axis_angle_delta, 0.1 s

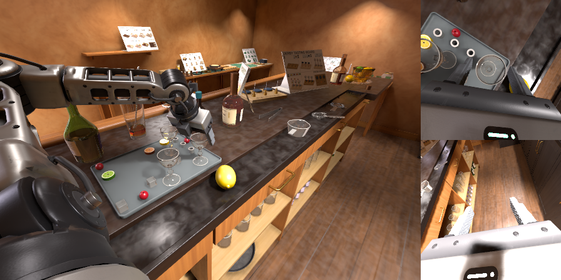R 530 -232 247, 84 12 -53, 14 -99 0, 76. L 418 469 95, 46 18 -87, 35 -94 0, 74. Base. Head 48 30. Camera 101 67 381, 58 64 -50, 74 -67 0

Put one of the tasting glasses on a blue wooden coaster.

right position: 0.0 0.0 0.0
left position: 0.0 0.0 0.0
head: -0.2 0.0
